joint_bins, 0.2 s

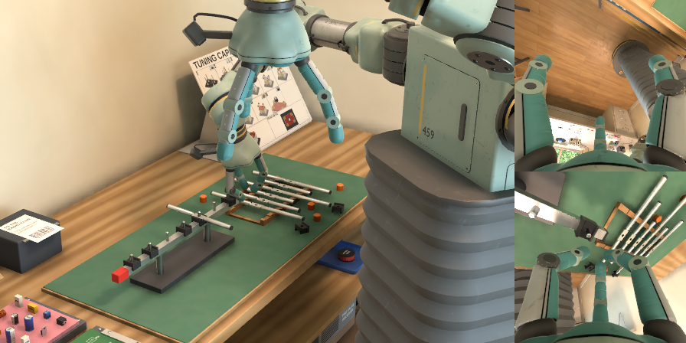R joints 87 81 -112 120 -136 108 -28, 271 -473 115, -29 -20 -94, -77 -54 35, 20, tips 0 -26 147, 12 7 147, -11 7 147. L joints 132 29 -109 67 -108 136 -104, 525 226 535, 0 0 -100, 0 -100 0, 142, tips 0 82 147, 71 -41 147, -71 -41 147. Torso joints 487. Base. Camera 911 1122 906, -35 -85 -40, -92 38 1

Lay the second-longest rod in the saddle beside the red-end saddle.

117 147 123 129 124 108 124 36 128 128 128 128 128 128 128 128 128 128 128 128 128 128 128 128 255 128 128 128 128 128 128 128 128 128 128 128 128 128
